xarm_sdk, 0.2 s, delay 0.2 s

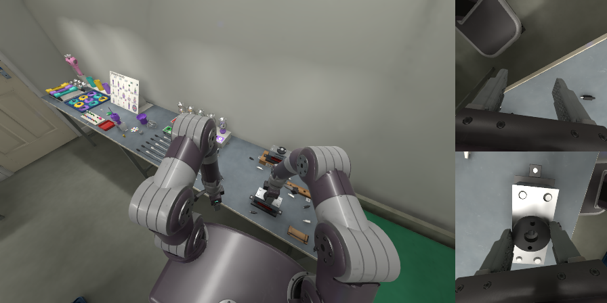R 412 -35 116, -1 0 -100, -99 -15 1, 55. L 272 210 128, 0 0 -100, 76 65 0, 70. Base. Camera 14 31 867, 60 26 -76, 39 -92 0
right.set_servo_cartesian([412.2, -35.3, 115.7, 179.4, -0.1, -81.3])
right.set_gripper_position(499)
left.set_servo_cartesian([272.1, 209.6, 128.4, -179.9, 0.2, 130.9])
left.set_gripper_position(633)
base.move(0.0, 0.0, 0.0)

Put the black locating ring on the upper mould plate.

right.set_servo_cartesian([411.7, -35.7, 112.0, 179.4, -0.1, -81.5])
right.set_gripper_position(408)
left.set_servo_cartesian([272.1, 209.6, 128.5, -180.0, 0.2, 130.9])
